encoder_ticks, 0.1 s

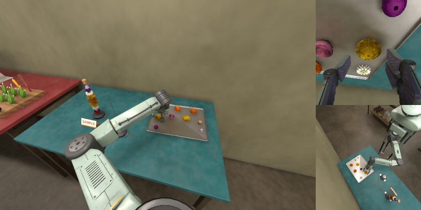R joints -61 78 83 111 -55 -86 -62, 807 78 55, 48 12 -87, -25 97 0, 63. Torso joints 618. Base. Head 8 39. Camera 241 11 598, 77 10 -63, 13 -99 0
1355,2939,2995,3314,1423,1066,1345,63,618,0,0,2048,2135,2495

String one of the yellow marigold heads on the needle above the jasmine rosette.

1351,2922,3012,3311,1445,1079,1346,63,618,0,0,2048,2136,2494
